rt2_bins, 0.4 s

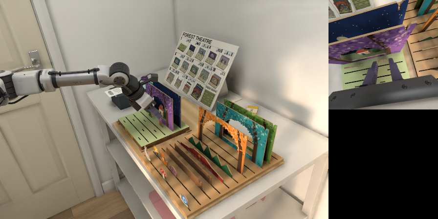R 751 247 96, 51 0 -86, 0 -100 0, 29. Base. Camera 408 -507 591, 39 77 -50, 86 -50 -9

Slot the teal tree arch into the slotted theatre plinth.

0 117 110 168 147 145 88 196 128 128 128
